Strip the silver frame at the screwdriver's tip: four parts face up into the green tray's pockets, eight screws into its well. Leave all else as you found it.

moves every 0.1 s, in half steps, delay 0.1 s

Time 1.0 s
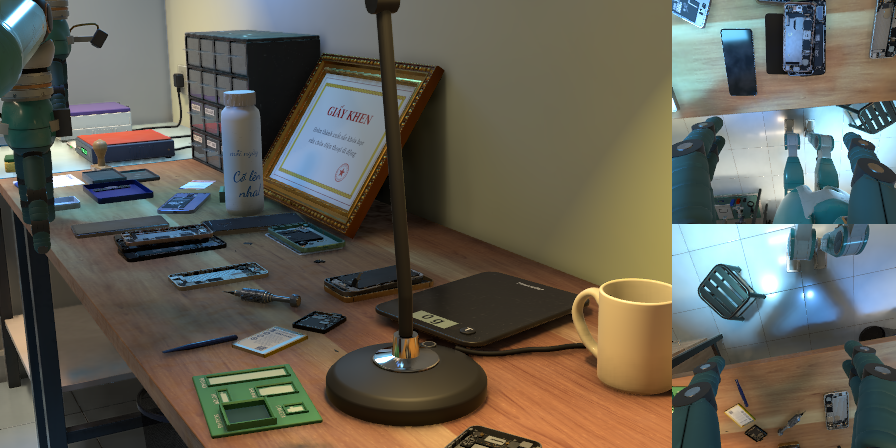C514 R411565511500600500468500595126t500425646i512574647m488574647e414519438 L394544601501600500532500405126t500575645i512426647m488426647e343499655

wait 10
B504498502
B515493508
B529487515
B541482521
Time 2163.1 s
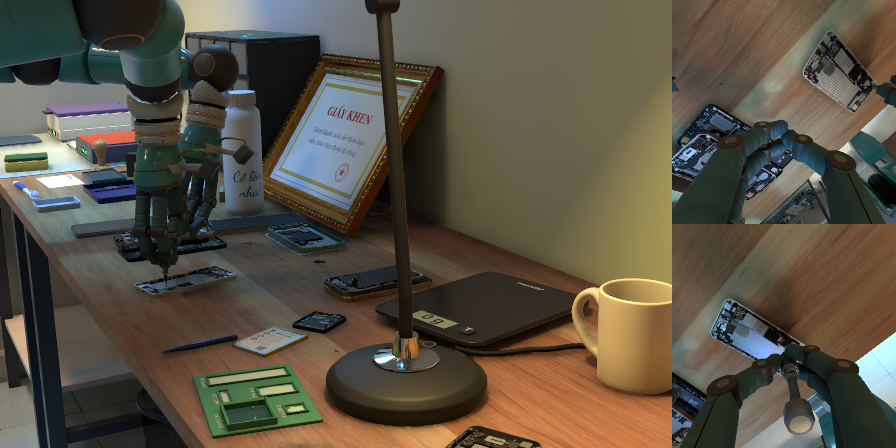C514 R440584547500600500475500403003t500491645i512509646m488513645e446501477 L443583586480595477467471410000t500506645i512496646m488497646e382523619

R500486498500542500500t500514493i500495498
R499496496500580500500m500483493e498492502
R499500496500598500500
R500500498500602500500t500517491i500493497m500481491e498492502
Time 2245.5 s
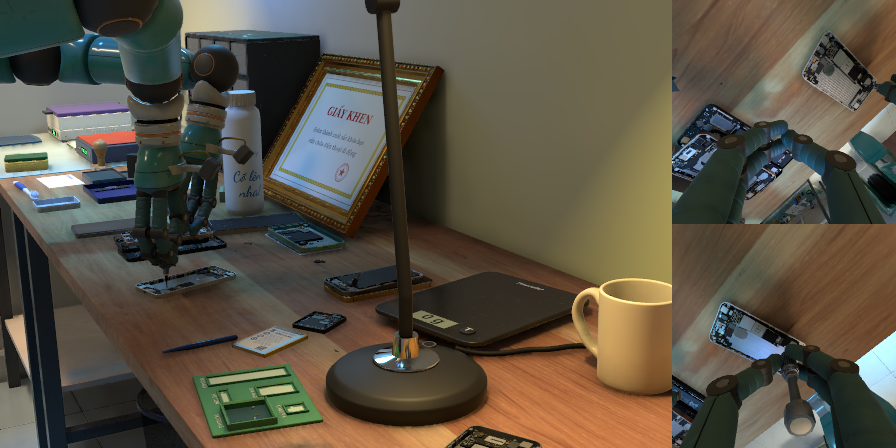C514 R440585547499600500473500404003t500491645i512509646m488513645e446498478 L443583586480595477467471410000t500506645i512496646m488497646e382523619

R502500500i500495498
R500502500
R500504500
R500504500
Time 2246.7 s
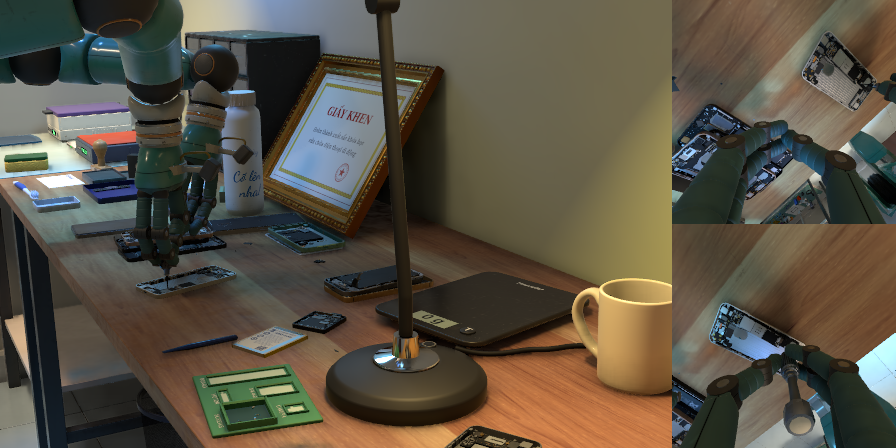C514 R440585547500600500473500404003t500491645i512509646m488513645e446499478 L442583586480595477467471410000t500506645i512496646m488497646e382523619

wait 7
R500502500
R500498500
R500494500
R500494500t500518491i500492497m500479491
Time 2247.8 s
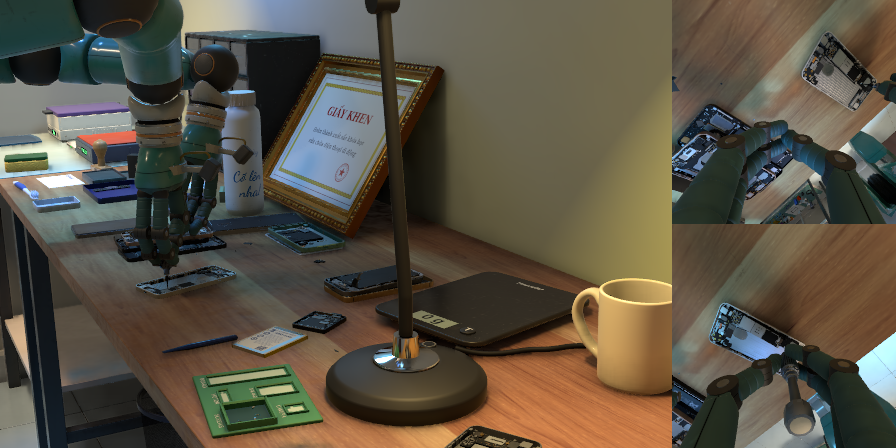C514 R440585547499600500473500404003t500491645i512509646m488513645e446498478 L443583586480595477467471410000t500506645i512496646m488497646e382523619

Rt500514493i500495498m500483492
hold
R502500502
hold
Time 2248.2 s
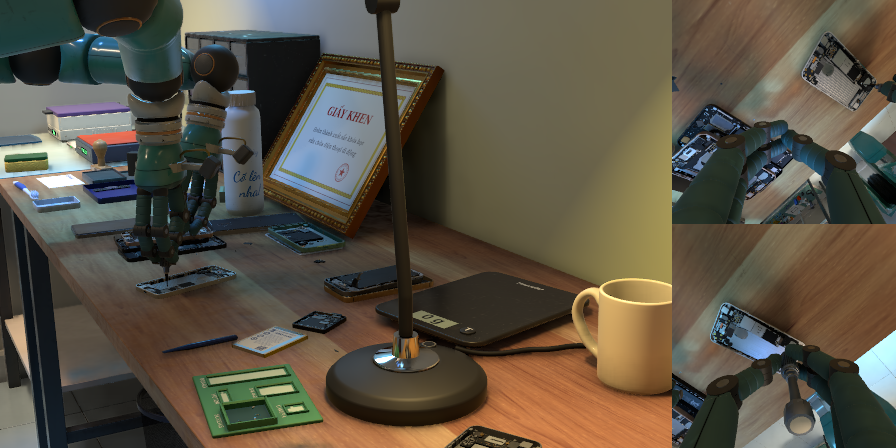C514 R440584547500600500473500404004t500490645i512509646m488513645e446498477 L443583586480595477467471410000t500506645i512496646m488497646e382523619

R500502502
R500504500
R500504500
R500504500
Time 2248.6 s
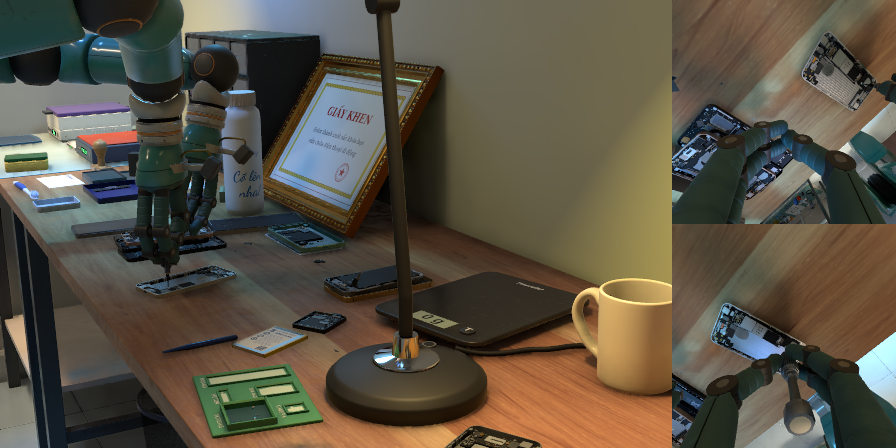C514 R440585547500600500473500404004t500490645i512509646m488513645e446499478 L443583586480595477467471410000t500506645i512496646m488497646e382523619

R500506500
Rt500515492i500494497m500482492
Rt500518491i500492497m500480491
Rt500520490i500490496m500479490
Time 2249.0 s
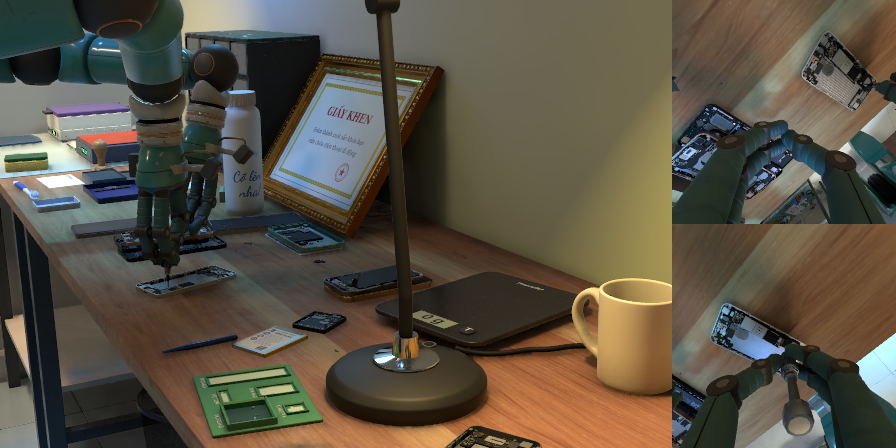C514 R440585547500600500473500404004t500490645i512509646m488513645e446499478 L442583586480595477467471410000t500506645i512496646m488497646e382523619

Rt500521489m500478490
hold
Ri500490496
hold
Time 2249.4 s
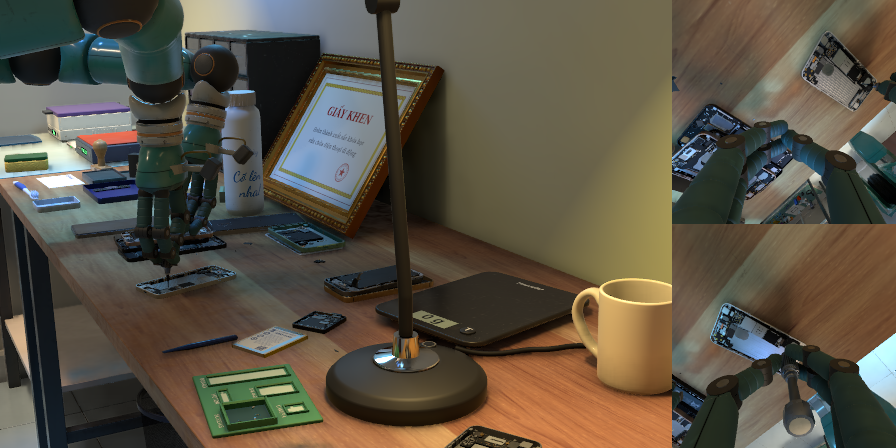C514 R440585547500600500473500404003t500491645i512509646m488513645e446499478 L442583586480595477467471410000t500506645i512496646m488497646e382523619

hold
hold
hold
hold
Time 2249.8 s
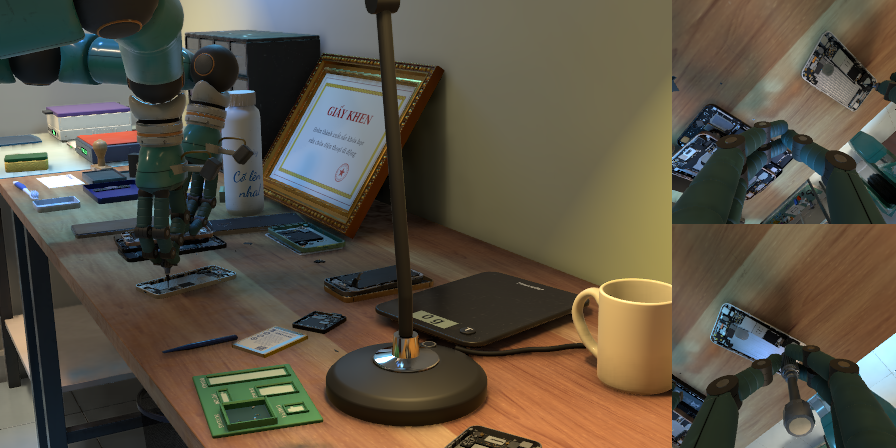C514 R440585547500600500473500404003t500491645i512509646m488513645e446499478 L442583586480595477467471410000t500506645i512496646m488497646e382523619

hold
hold
hold
R500502498
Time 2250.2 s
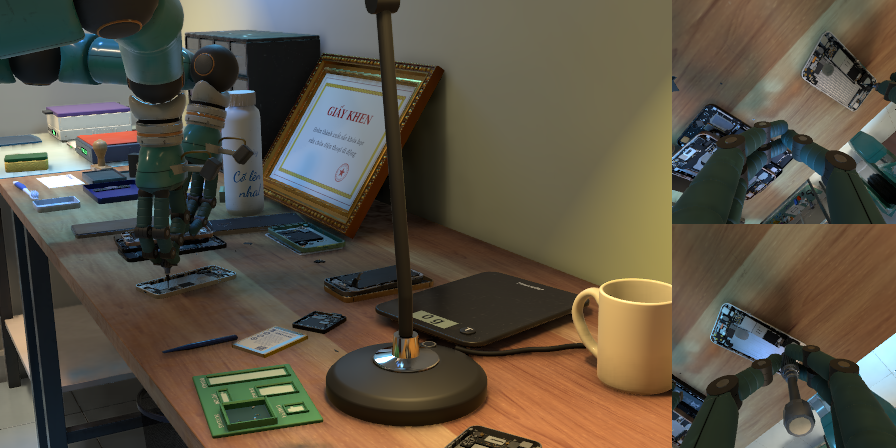C514 R440585547500600500473500404003t500491645i512509646m488513645e446499478 L442583586480595477467471410000t500506645i512496646m488497646e382523619

hold
R500500500
R500498500
R500496500t500518491i500491497m500479491
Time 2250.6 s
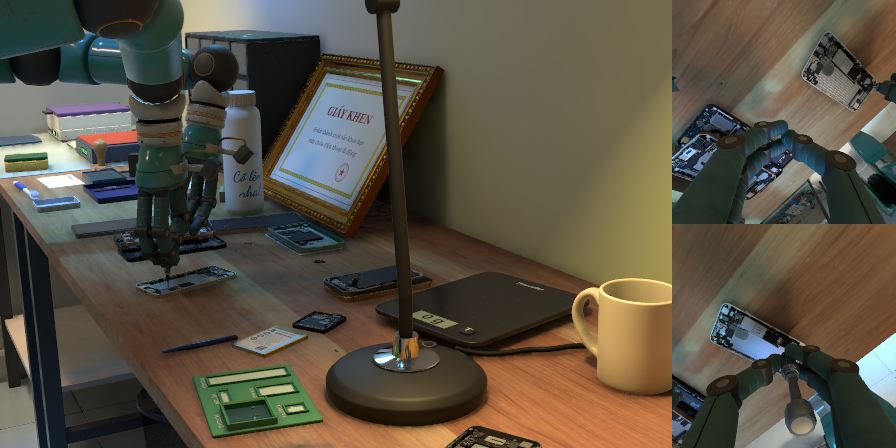C514 R440585547500600500473500404003t500491645i512509646m488513645e446499478 L443583586480595477467471410000t500506645i512496646m488497646e382523619

R500492500t500514493i500495498m500482492
R500488500
R500488500500508500500
R500492500500542500500e497486505
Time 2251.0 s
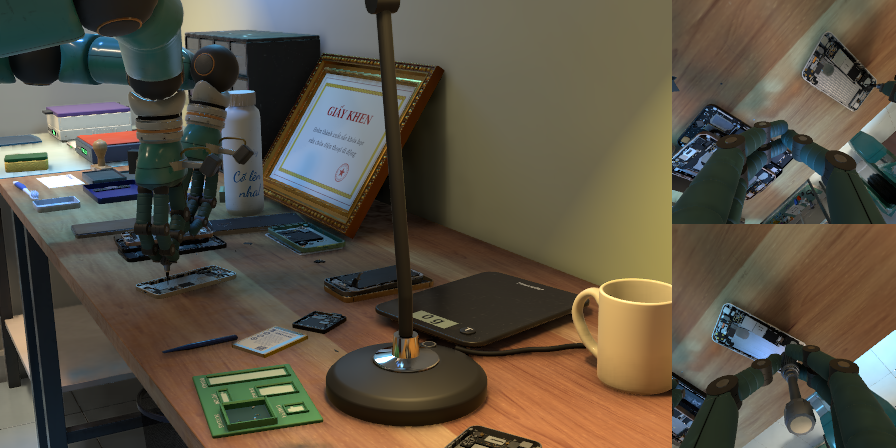C514 R440583547500600500472500404004t500490645i512509646m488513646e445498477 L443583586480595477467471410000t500506645i512496646m488497646e382523619

R500496498500580500500e497486505
R500498498500598500500
R499502496500602500500t500516492i500493497m500481491e500494500
R500500498500604500500t500518490i500491496m500479490
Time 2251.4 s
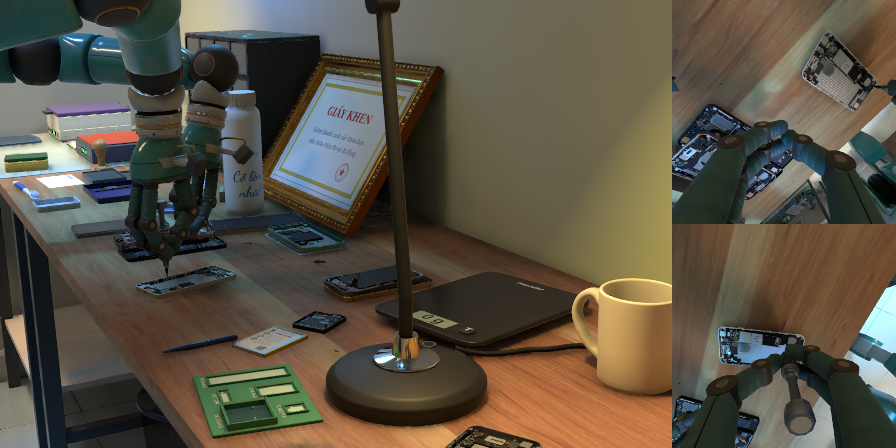C514 R440583547500600500431499428004t500490645i512509646m488513646e445496478 L442583586480595477467471410000t500506645i512496646m488497646e382523619

R498500498500604500500t500521489i500489495m500478489e494488503
R498500498500602500500
R498498498500602500500t500520489e495484505
R498500498500604500500
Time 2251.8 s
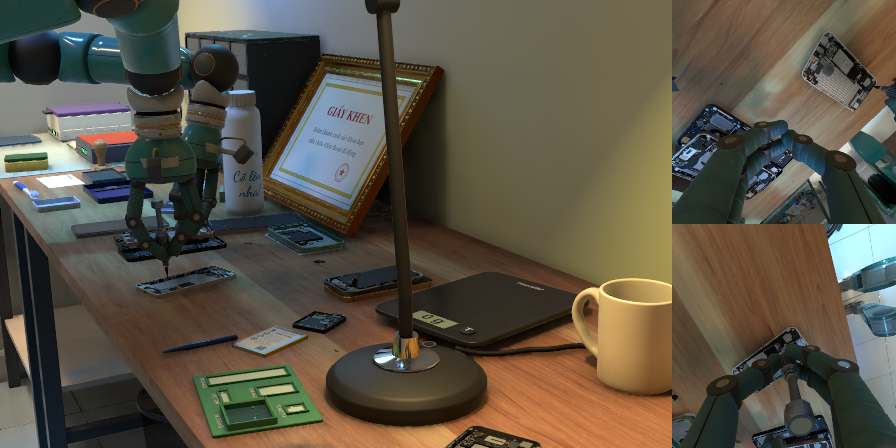C514 R440582546500600500400500505003t500491645i512509646m488513645e444493478 L443583586480595477467471410000t500506645i512496646m488497646e382523619

R498500500502604500500
R498498500502604500500e495486507
R498500498500602500500
R496500503500602500500
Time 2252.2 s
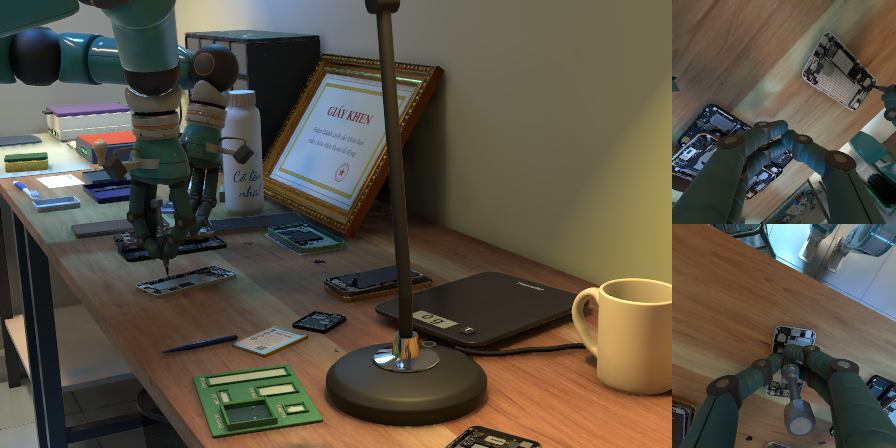C514 R439582546500600500431500572003t500491645i512509646m488513645e443490479 L443583586480595477467471410000t500506645i512496646m488497646e382523619

R496502503500604500500e495486507
R498498502502604500500
R498498502502596500500e493482507
R498502500500560502500
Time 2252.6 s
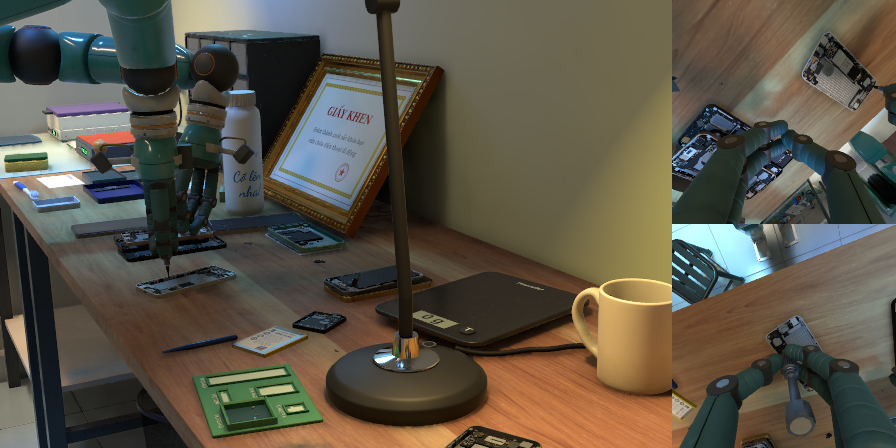C514 R439582546500600500499500600003t500491645i512509646m488513645e442487481 L443583586480595477467471410000t500506645i512496646m488497646e382523619

R500500502500522500500
R500500500500504500500t500518491i500492497m500479491
Rt500514493i500495498m500483492
hold
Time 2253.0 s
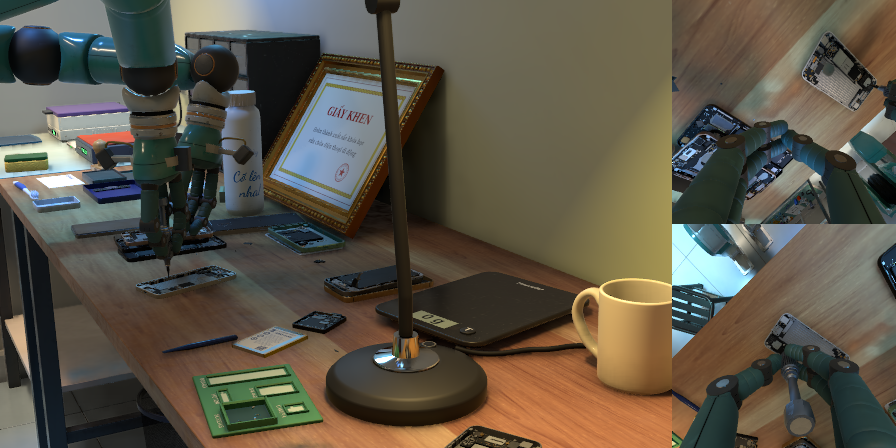C514 R439583546500600500518500598004t500491645i512509646m488513645e442487481 L443583586480595477467471410000t500506645i512496646m488497646e382523619

hold
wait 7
R500500502500544500500
R500500502500588500500e493486509
R501498504500606500500t500515493i500494498m500482492
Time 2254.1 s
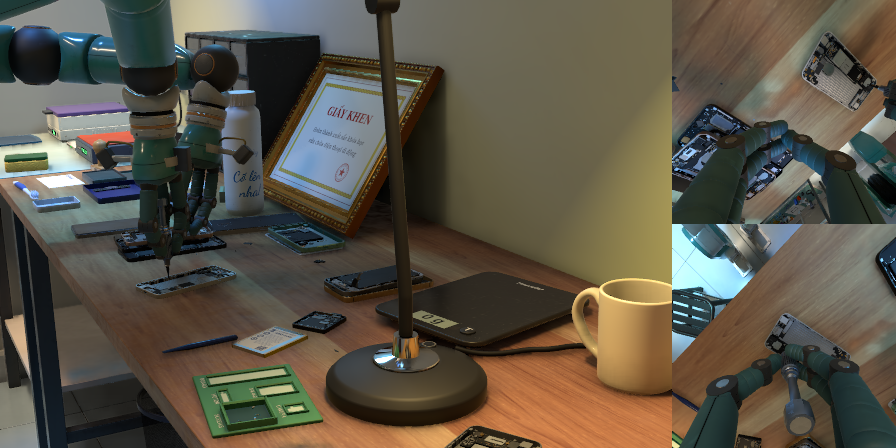C514 R439583547500600500538500592004t500490645i512509646m488513645e441486482 L443583586480595477467471410000t500506645i512496646m488497646e382523619

R501498504502606500500t500517492i500492497m500480491e490480512
R501500504502606500500t500519490i500490496m500478490
R501500504500606500500t500521489i500489495m500478489e490484516
R503498504500606500500
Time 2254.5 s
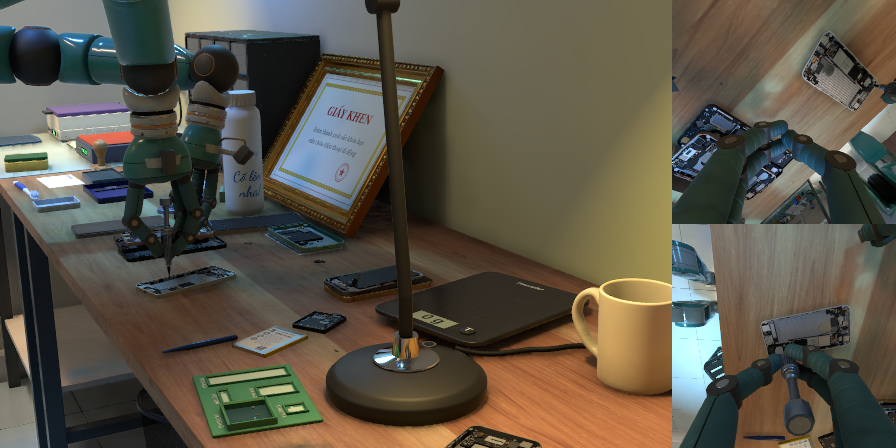C514 R439583547500600500592500539003t500490645i512509646m488513645e439482485 L442583586480595477467471410000t500506645i512496646m488497646e382523619

R504498501502606500500e486476514
R502500502502608500500
R502498502502608500500
R502500500502606502500e497496505
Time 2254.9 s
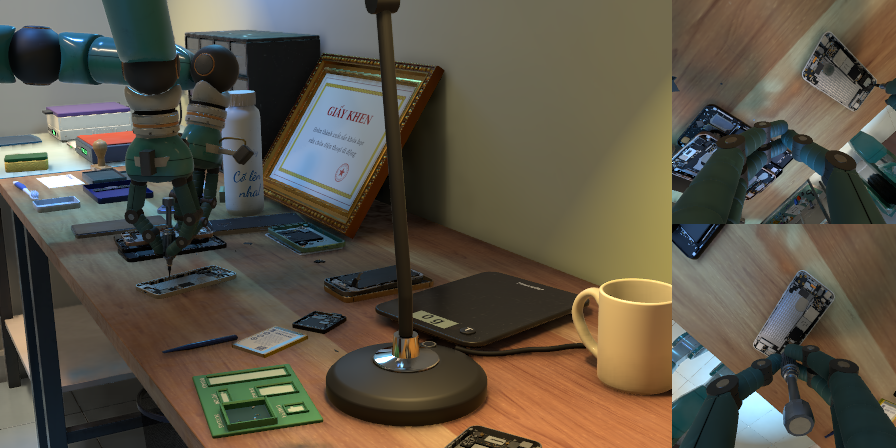C514 R439582548500600500592500462003t500491645i512509646m488513645e437478488 L442583586480595477467471410000t500506645i512496646m488497646e382523619

R504500499502598502500
R502506500500562500500
R500508500500524500500
R500510500t500518491i500492497m500480491
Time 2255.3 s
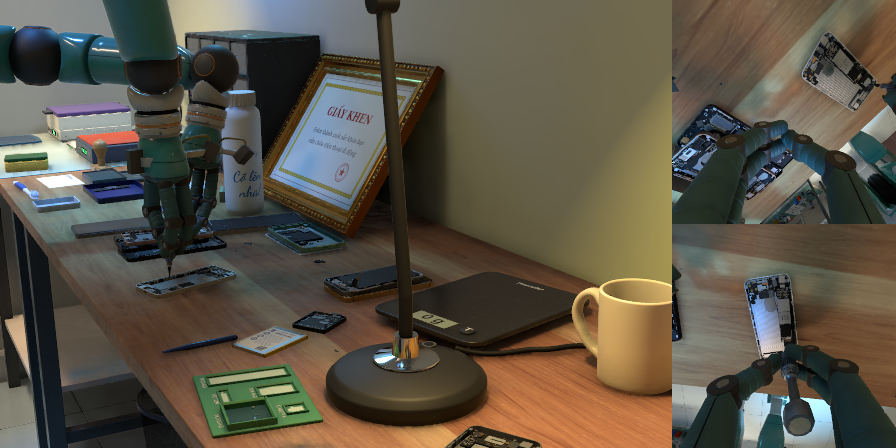C514 R440583548500600500557500418003t500491645i512509646m488513645e436478489 L443583586480595477467471410000t500506645i512496646m488497646e382523619

R500510498500500500500t500514493i500495498m500483492
R500508500
R500504500
R500502500
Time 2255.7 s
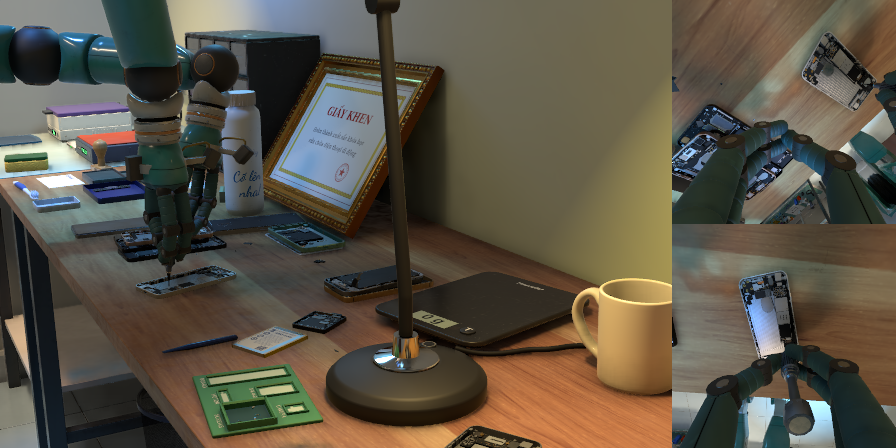C514 R440585547500600500557500418004t500490645i512509646m488513645e437479490 L443583586480595477467471410000t500506645i512496646m488497646e382523619

R500502500
R500502500
hold
hold
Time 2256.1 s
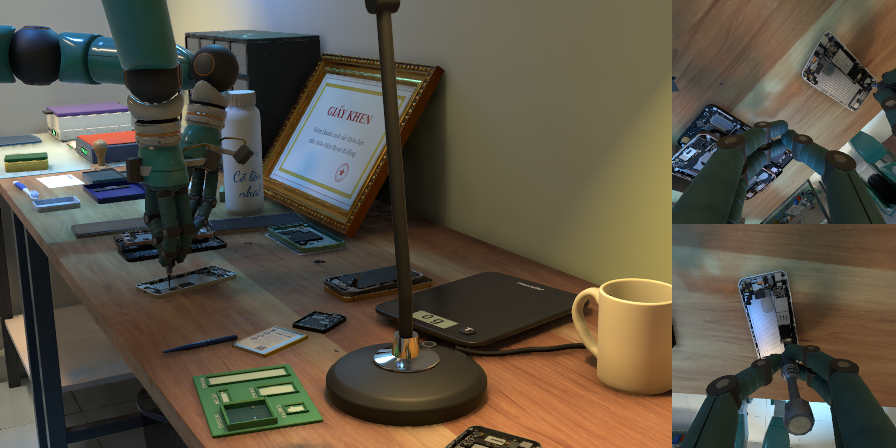C514 R440585548500600500557500418004t500490645i512509646m488513645e437479490 L443583586480595477467471410000t500506645i512496646m488497646e382523619

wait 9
R500496500
R500492500
R500492500
hold
hold
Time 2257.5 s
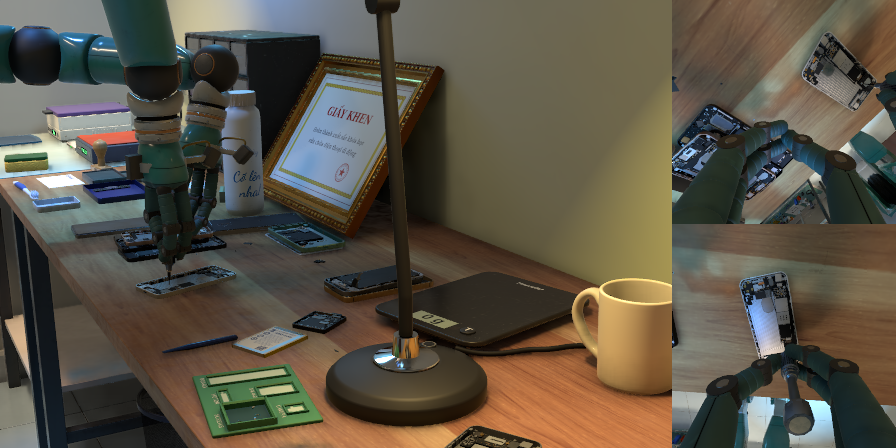C514 R440584547500600500557500418004t500490645i512509646m488513645e437478489 L443583586480595477467471410000t500506645i512496646m488497646e382523619

R500500498
R500502498
R500504498
hold
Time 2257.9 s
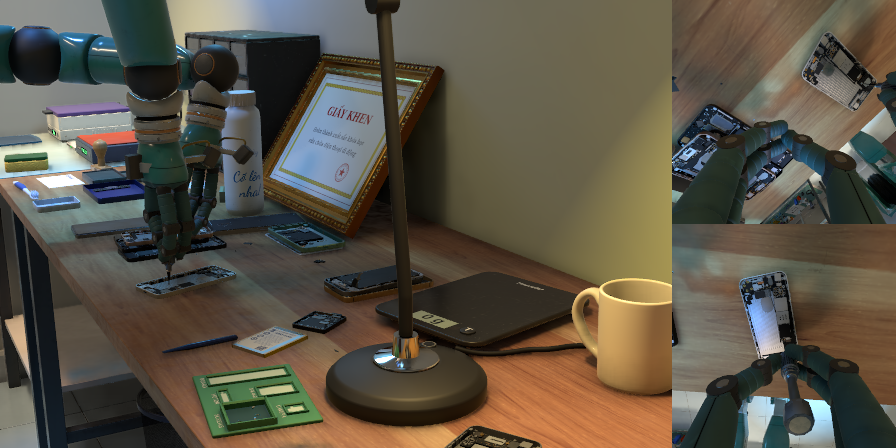C514 R440585547500600500557500418004t500490645i512509646m488513645e437478489 L443583586480595477467471410000t500506645i512496646m488497646e382523619

R498504500
R500504500
R500504500
hold
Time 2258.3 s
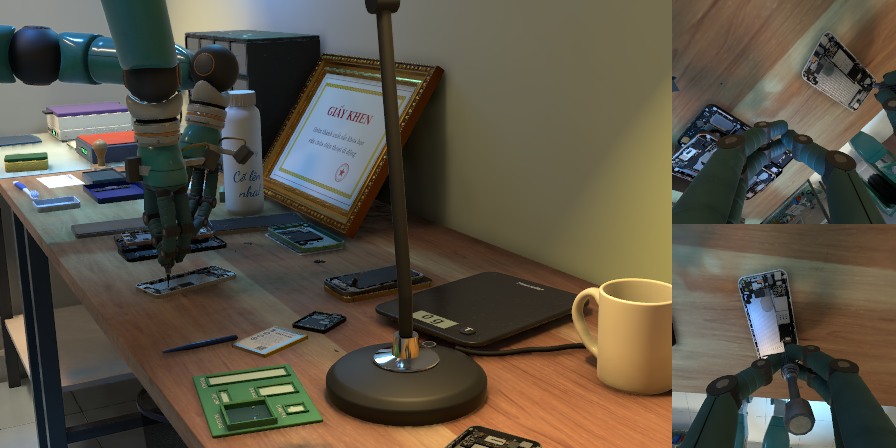C514 R440585547500600500557500418004t500490645i512509646m488513645e437479490 L442583586480595477467471410000t500506645i512496646m488497646e382523619

Rt500515493i500493497m500482492
Rt500518491i500492496m500480491
Rt500520490i500490496m500479490
Rt500521489i500489495m500478490
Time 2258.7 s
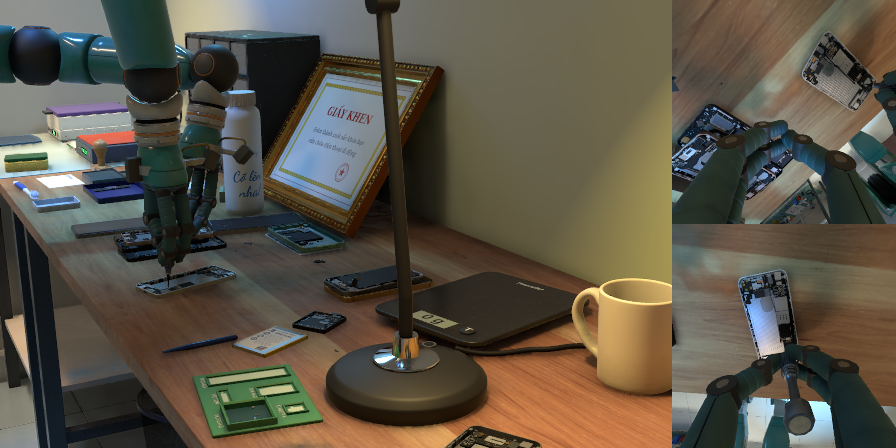C514 R440585547500600500557500418003t500490645i512509646m488513645e437479490 L442583586480595477467471410000t500506645i512496646m488497646e382523619

hold
hold
hold
hold
hold
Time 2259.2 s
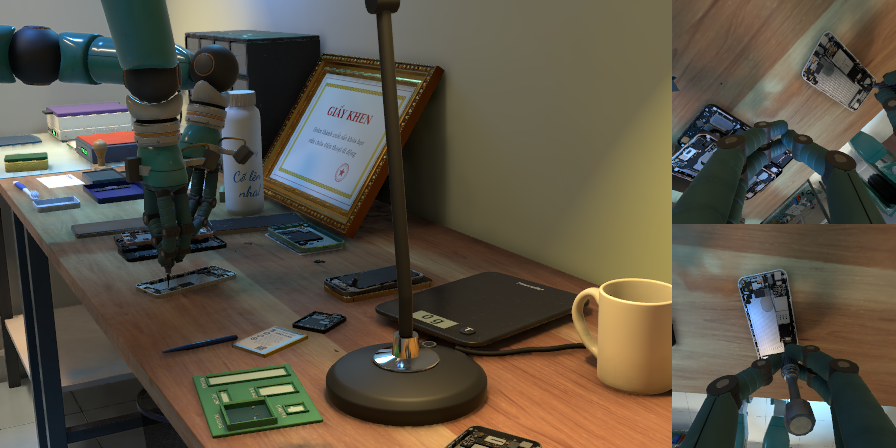C514 R440585547500600500557500418003t500491645i512509646m488513645e437479490 L442583586480595477467471410000t500506645i512496646m488497646e382523619

hold
hold
hold
hold
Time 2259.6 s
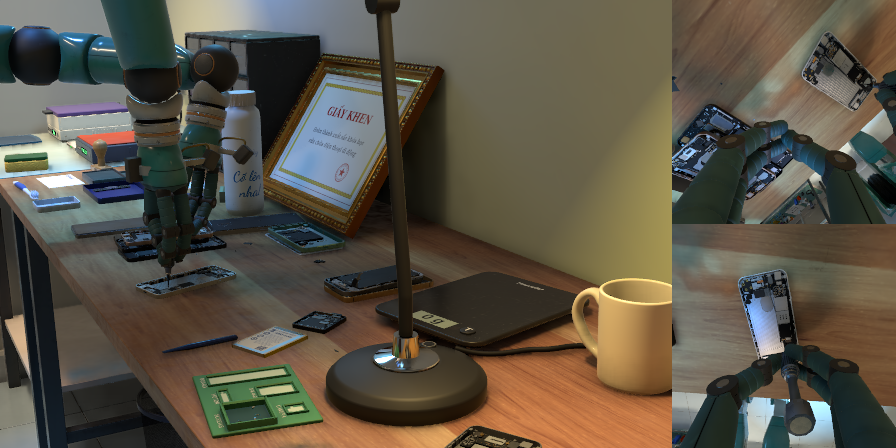C514 R440585547500600500557500418003t500491645i512509646m488513645e437479490 L442583586480595477467471410000t500506645i512496646m488497646e382523619

R500502500500472500500
R498502500498440500500
R498502500498418500500e511518490
R498504498500404500500
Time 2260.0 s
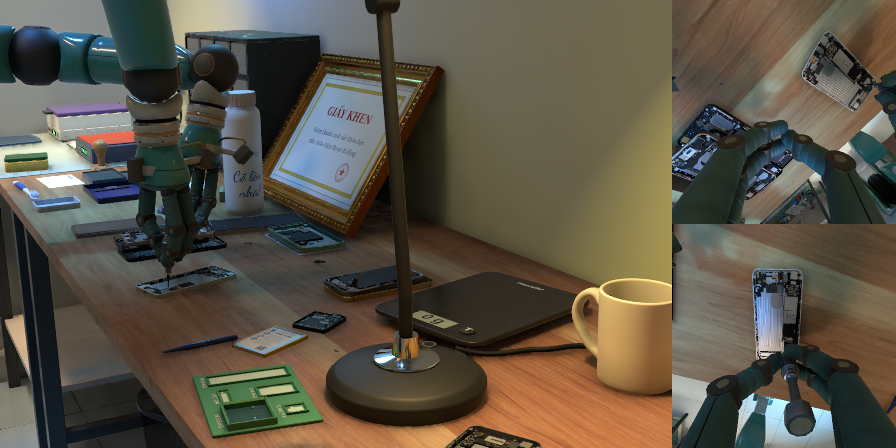C514 R439585547500600499583500444003t500491645i512509646m488513645e438481488 L443583586480595477467471410000t500506645i512496646m488497646e382523619

R498504498500398500500e510518488
R499504496500398498500
R498504498500398498500
R497504496498398500500e509516490
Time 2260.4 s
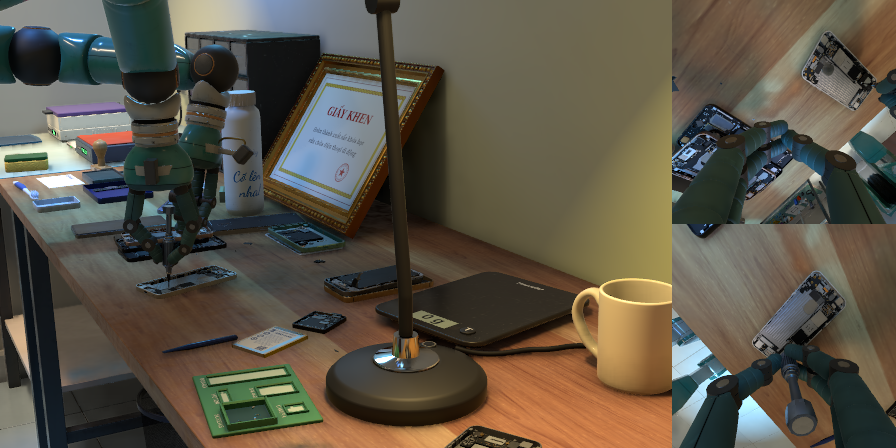C514 R439585547500600500600500506003t500491645i512509646m488513645e440484486 L442583586480595477467471410000t500506645i512496646m488497646e382523619

R499504496498398500500
R499504496498406500500
R499504496500440500500
R500504498500476500500
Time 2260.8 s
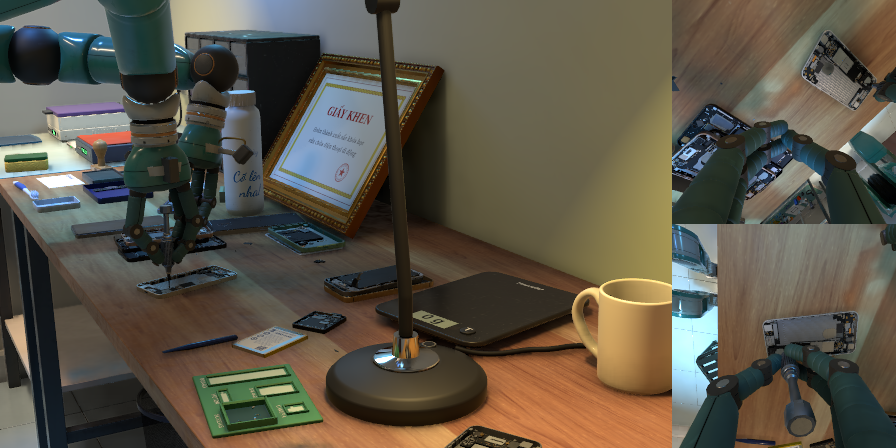C514 R439585546500600500571500570003t500491645i512509646m488513645e442488483 L442583586480595477467471410000t500506645i512496646m488497646e382523619

hold
hold
hold
hold
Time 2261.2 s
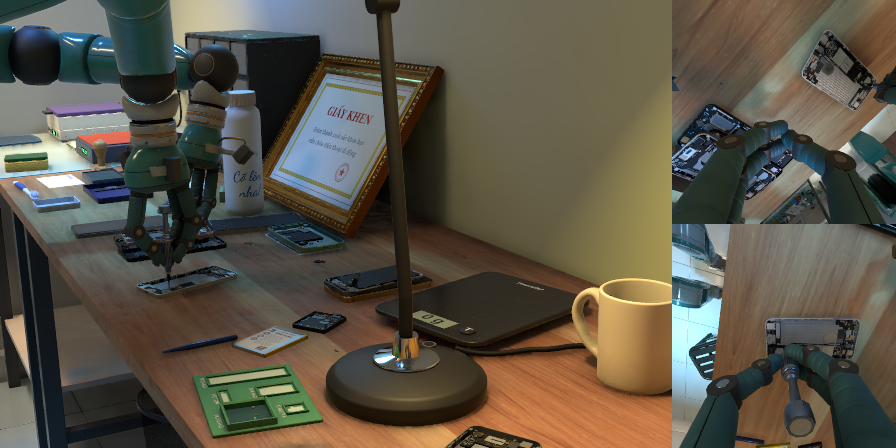C514 R439585547500600500570500572003t500491645i512509646m488513645e442488482 L442583586480595477467471410000t500506645i512496646m488497646e382523619

hold
hold
hold
hold
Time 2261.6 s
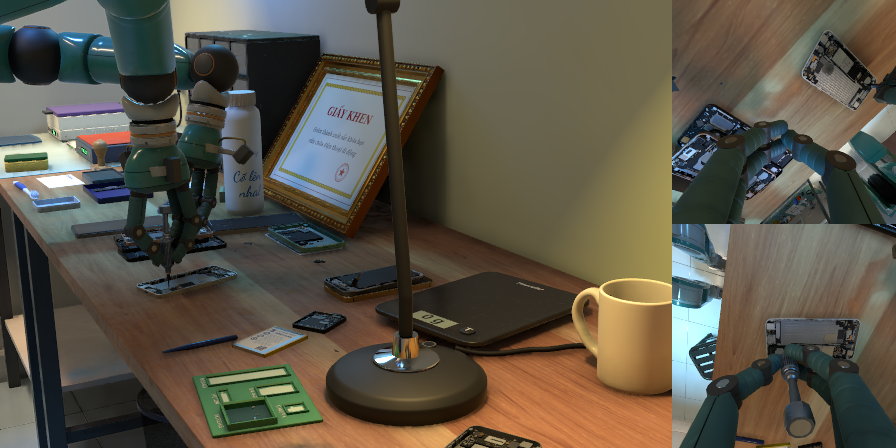C514 R439585547500600500570500572003t500491645i512509646m488513645e442488482 L442583586480595477467471410000t500506645i512496646m488497646e382523619

hold
hold
hold
Rt500518491i500492497m500480491
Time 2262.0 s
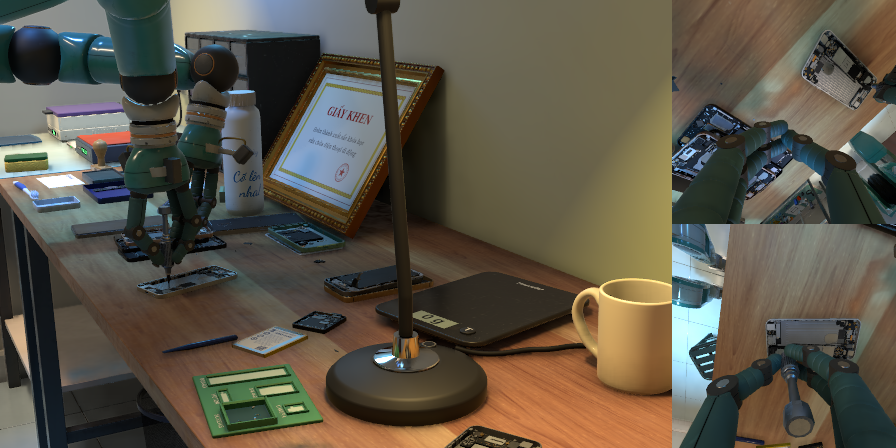C514 R439585546500600500570500572003t500491645i512509646m488513645e442488483 L443583586480595477467471410000t500506645i512496646m488497646e382523619

R500502500500486500500t500519490i500491496m500479490e498496502
R500502498500458500500t500521489i500490496m500478489
R502502498498428500500
R501502496498408500500t500518491i500492497m500480491e505510491
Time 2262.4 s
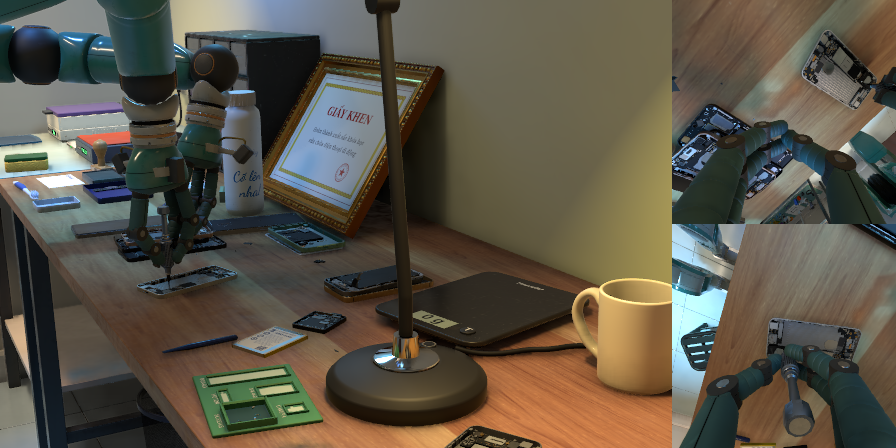C514 R439585546500600500546500589003t500491645i512509646m488513645e443489482 L442583586480595477467471410000t500506645i512496646m488497646e382523619

R501502496500400500500t500519490i500491496m500479490
R501502496500396500500t500520489i500490495m500478489
R502502498498396500500e505510491
R502502498498396500500i500490496
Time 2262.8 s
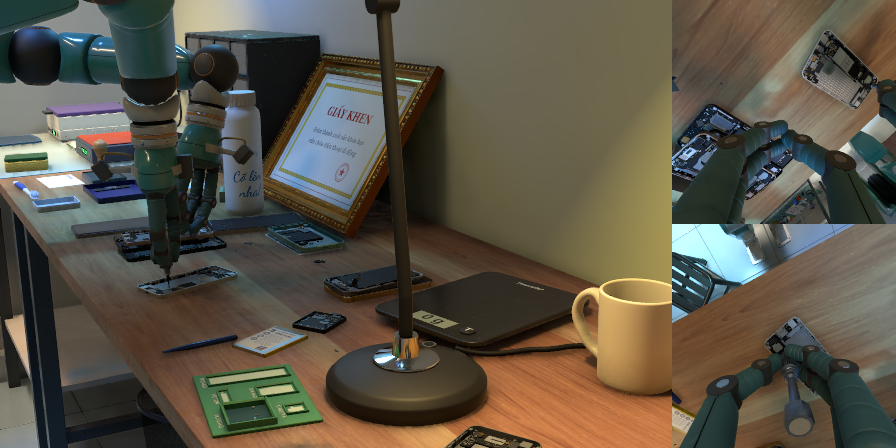C514 R439585546500600500482500598003t500491645i512509646m488513645e443491480 L442583586480595477467471410000t500506645i512496646m488497646e382523619

R502502500498396500500
R504500499500396500500e503512495
R504498499500418500500
R500498500500460500500
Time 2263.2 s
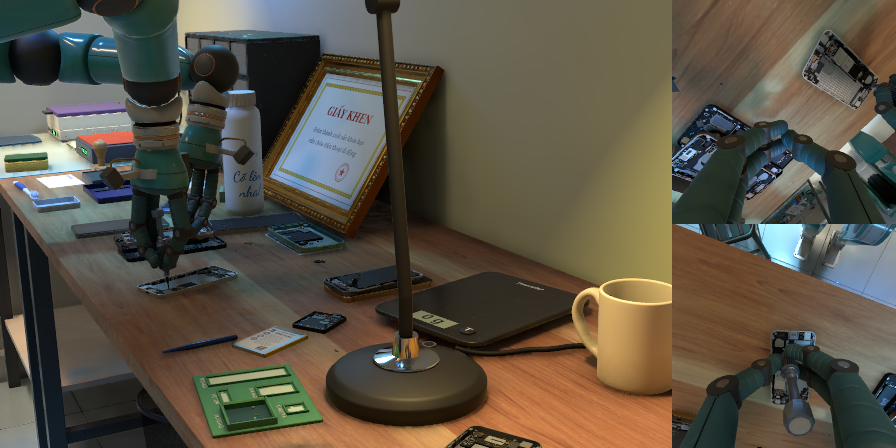C514 R440586545499600500420500560003t500491645i512509646m488513645e444494479 L443583586480595477467471410000t500506645i512496646m488497646e382523619

Rt500518491i500492497m500480491
Rt500514493i500495498m500483492
R500500500500500500500
hold
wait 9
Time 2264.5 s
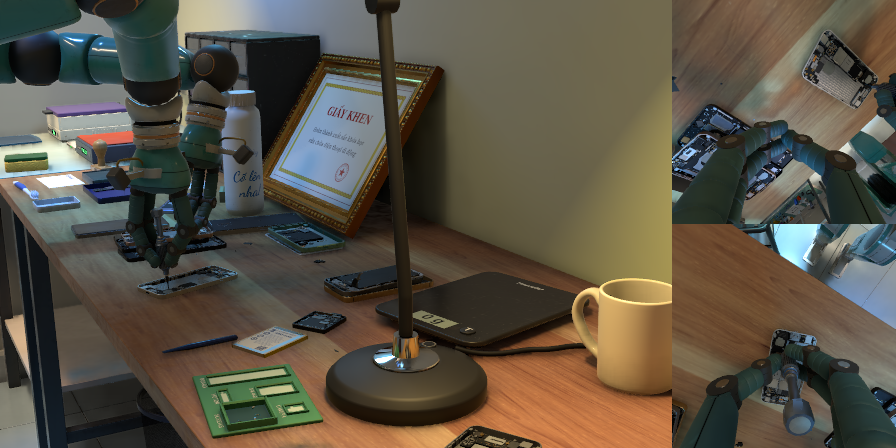C514 R440585545500600500414500552004t500490645i512509646m488513645e444494478 L443583586480595477467471410000t500506645i512496646m488497646e382523619

hold
R500496500
R500492500
hold
R500498500
R502500500
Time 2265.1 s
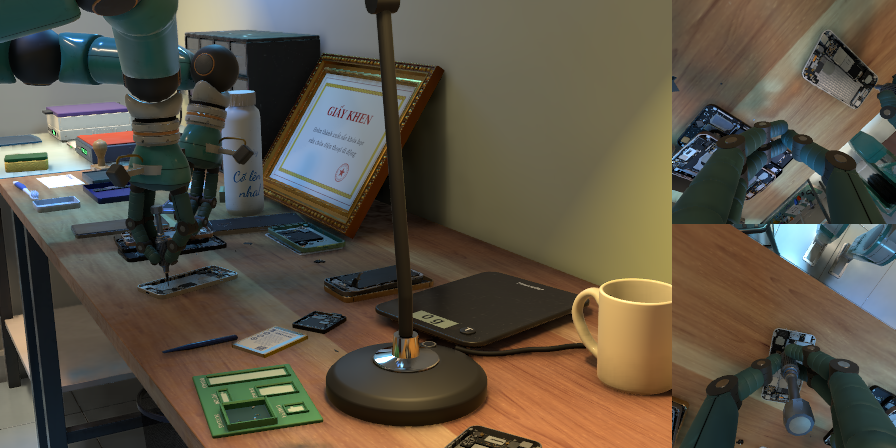C514 R440584545500600500414500552004t500490645i512509646m488513645e444493478 L443583586480595477467471410000t500506645i512496646m488497646e382523619

R506500497
hold
R502502500
R500504500
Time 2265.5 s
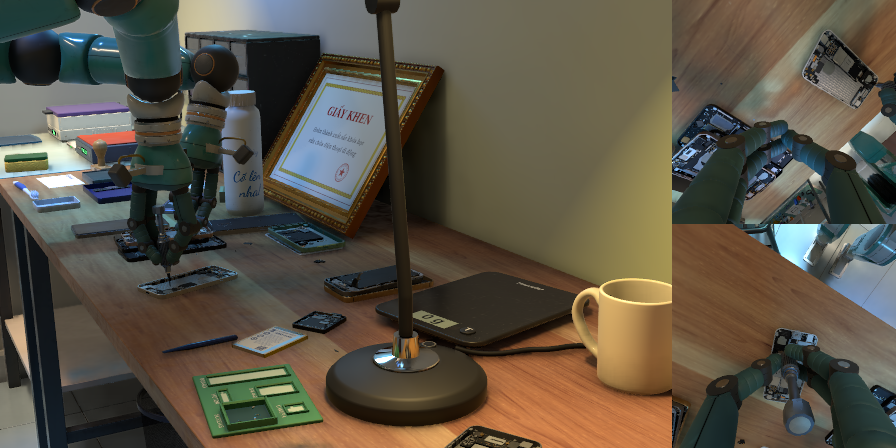C514 R440584545499600500414500552004t500490645i512509646m488513645e444494478 L443583586480595477467471410000t500506645i512496646m488497646e382523619

R500506500
hold
R500504500t500515492i500494497m500482492
Rt500518491i500492496m500480491
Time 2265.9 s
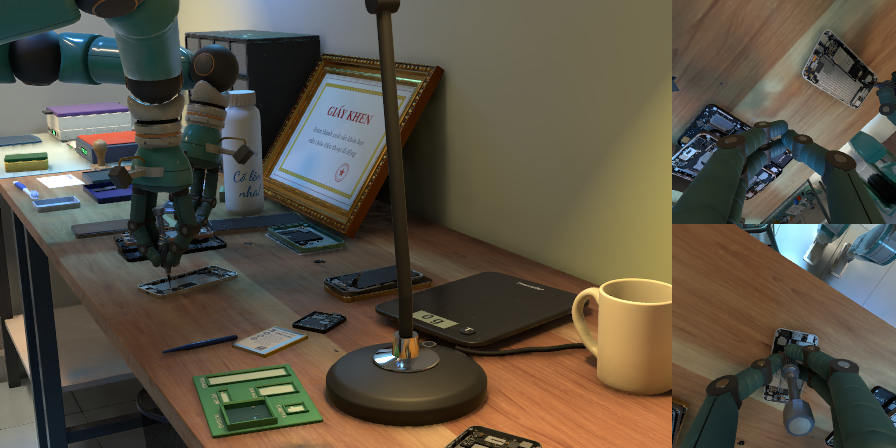C514 R440585545500600500414500552004t500490645i512509646m488513645e445494478 L442583586480595477467471410000t500506645i512496646m488497646e382523619

Rt500520490i500490496m500479490
Rt500521489m500478490
hold
hold
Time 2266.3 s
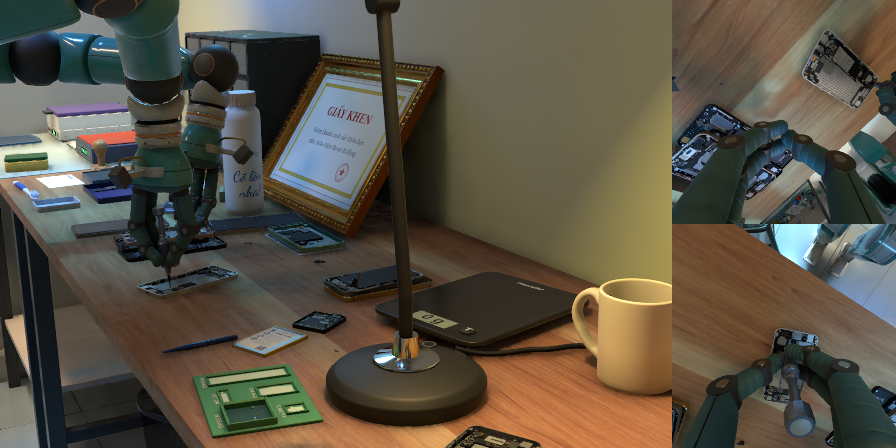C514 R440585545500600500414500552003t500491645i512509646m488513645e445494478 L442583586480595477467471410000t500506645i512496646m488497646e382523619

hold
hold
hold
hold
hold
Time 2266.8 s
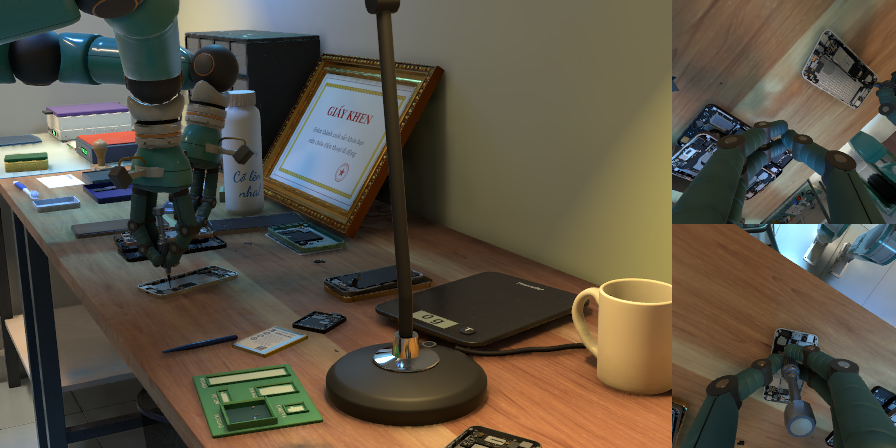C514 R440585545500600500414500552003t500491645i512509646m488513645e445494478 L442583586480595477467471410000t500506645i512496646m488497646e382523619

hold
hold
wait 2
R502504500500470500500
R502504500500438500500e502506498
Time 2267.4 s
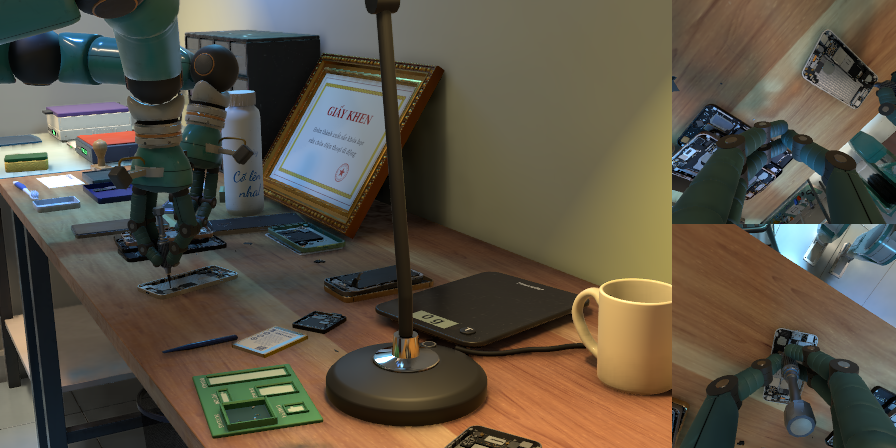C514 R440585545500600500413500550003t500491645i512509646m488513645e445494478 L442583586480595477467471410000t500506645i512496646m488497646e382523619

R504504501500414500500
R504504501498400500500e502508502
R502504502498394500500
R502504502500394500500
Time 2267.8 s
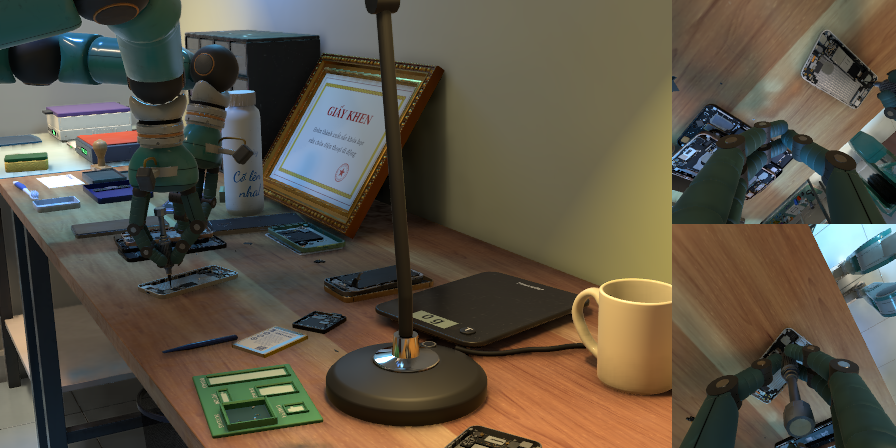C514 R441585545500600500401499487003t500491645i512509646m488513645e445496478 L442583586480595477467471410000t500506645i512496646m488497646e382523619

R502504502500394500500e502508500
R500504502500394498500
R499504504500394498500
R500504502498400500500e502512502
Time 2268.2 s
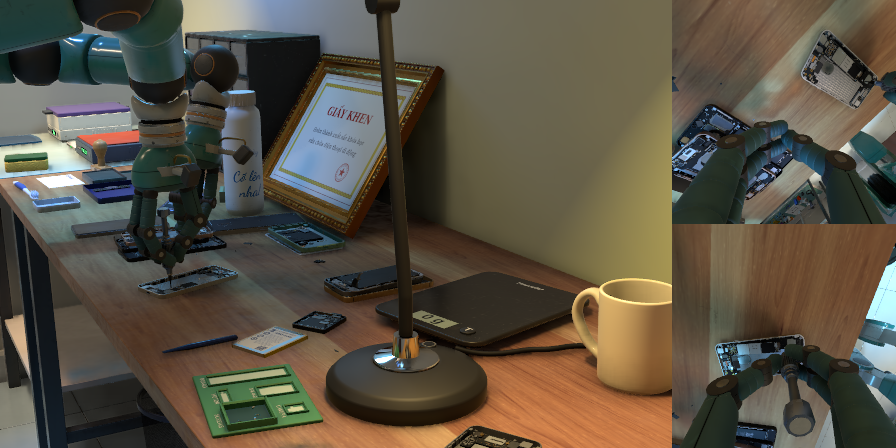C514 R441585546500600500438500422003t500491645i512509646m488513645e446498477 L442583586480595477467471410000t500506645i512496646m488497646e382523619

R500504502498436500500
R500504500500476500500
hold
hold
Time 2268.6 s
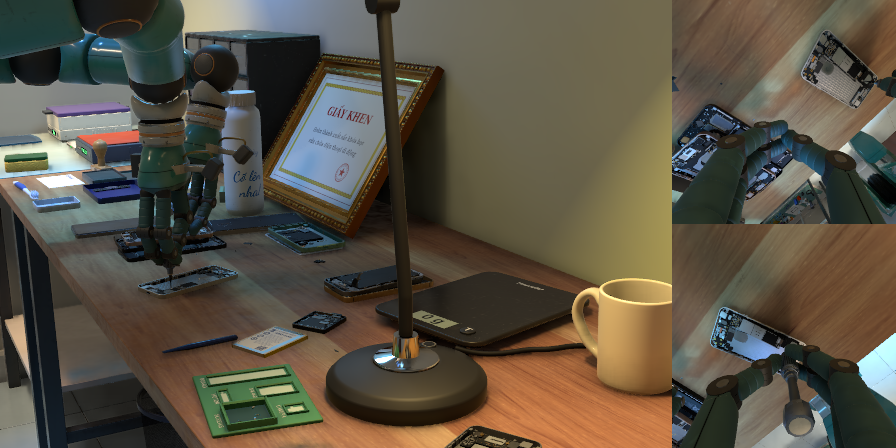C514 R441585546500600500471500404003t500491645i512509646m488513645e446499477 L442583586480595477467471410000t500506645i512496646m488497646e382523619

hold
hold
hold
hold
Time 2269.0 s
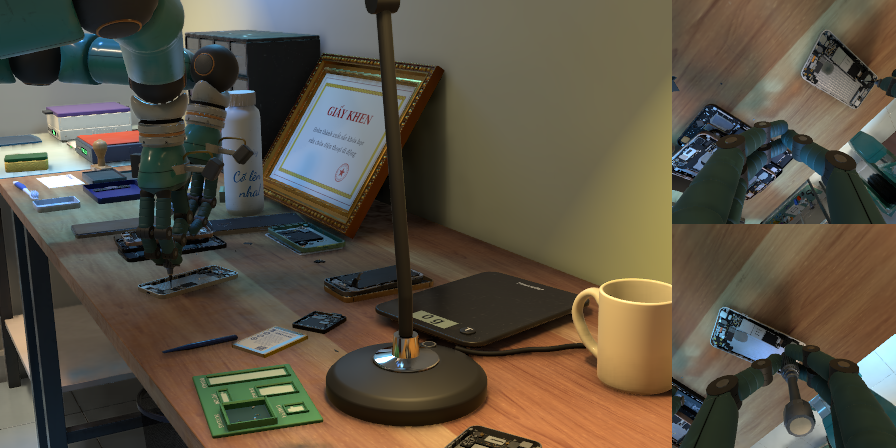C514 R441585547500600500471500404003t500491645i512509646m488513645e446499477 L442583586480595477467471410000t500506645i512496646m488497646e382523619

hold
hold
hold
hold
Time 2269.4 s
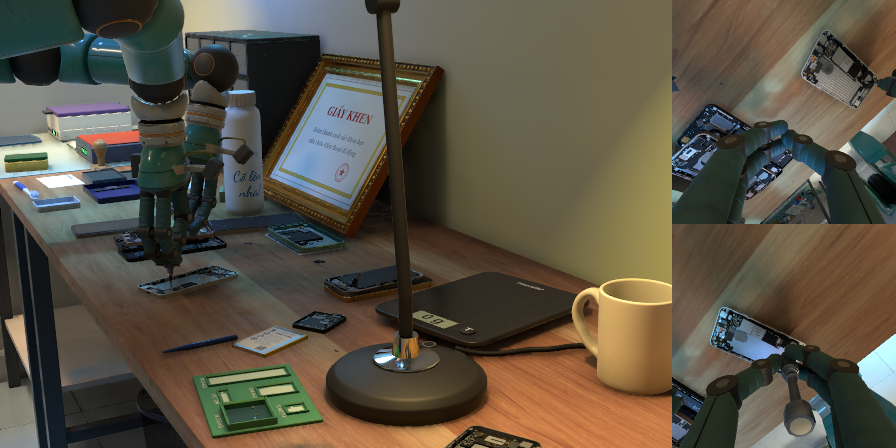C514 R441585546500600500471500404003t500491645i512509646m488513645e446499477 L442583586480595477467471410000t500506645i512496646m488497646e382523619

hold
R500500500
R500496500
R500496500
